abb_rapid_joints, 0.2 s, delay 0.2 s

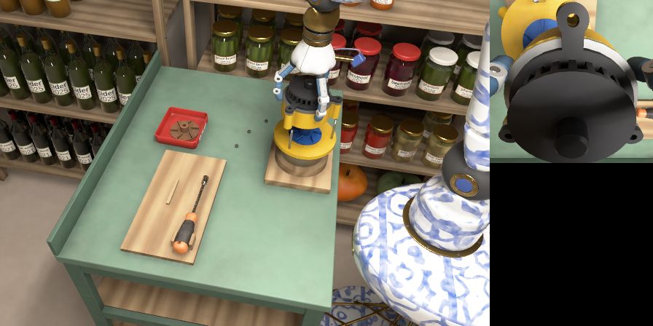R joints 32 6 -1 114 0 60 -93, 374 -197 255, 1 0 -100, 50 87 1, 104, tips 0 -62 147, 52 30 147, -50 29 147. Torso joints 587. Base. Camera 386 595 879, 10 -67 -73, -98 -18 3
MoveAbsJ [31.7,6.0,-0.7,114.2,0.5,59.5,-92.9], vmax, fine, tool0;
g_MoveTo 103.9;
Set_thumb [0.0,-62.3,147.0];
Set_index [51.6,29.7,146.6];
Set_middle [-50.3,28.9,146.8];
Set_torso [586.9];
Set_base [0.0,0.0,0.0];

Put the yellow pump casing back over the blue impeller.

MoveAbsJ [35.1,9.7,-3.3,114.1,0.6,55.8,-98.8], vmax, fine, tool0;
g_MoveTo 89.3;
Set_thumb [0.0,-29.6,144.0];
Set_index [7.8,4.3,134.5];
Set_middle [-6.6,5.2,134.7];
Set_base [0.1,0.1,0.0];
